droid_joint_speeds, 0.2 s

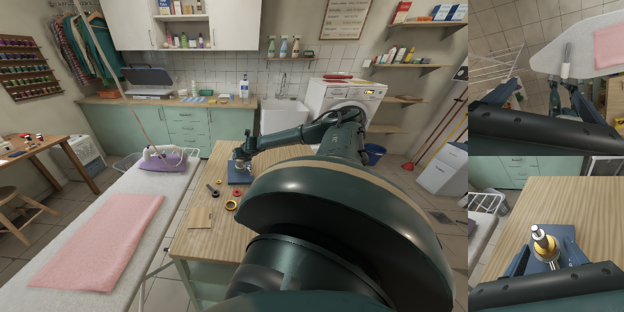R joints 56 97 -85 94 -139 34 74, 407 -676 114, 53 -47 -71, -66 -76 1, 66. L joints -24 137 37 88 132 -94 25, 436 321 427, 0 0 -100, 0 -100 0, 110. Torso joints 477. Base. Head -58 33. Camera 76 -76 565, 44 -71 -55, -85 -53 0

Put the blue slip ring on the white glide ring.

[0.00, 0.00, 0.00, 0.00, 0.00, 0.00, 0.00, 0.40, 0.00, 0.00, 0.00, 0.00, 0.00, 0.00, 0.00, 0.00, 0.000, 0.000, 0.000, 0.00, 0.00, 0.00]
